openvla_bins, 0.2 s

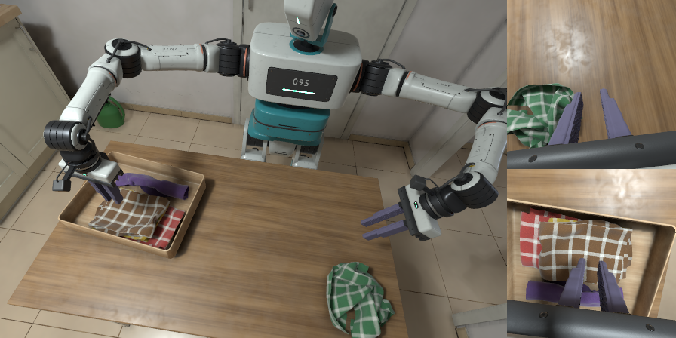R -405 83 744, -6 59 80, -97 -24 10, 21. L 318 168 714, -55 48 68, 13 -76 64, 30. Base. Camera 800, 6 -59 -80

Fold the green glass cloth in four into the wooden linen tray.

128 128 128 128 128 128 42 128 136 134 115 133 112 54 128 128 128
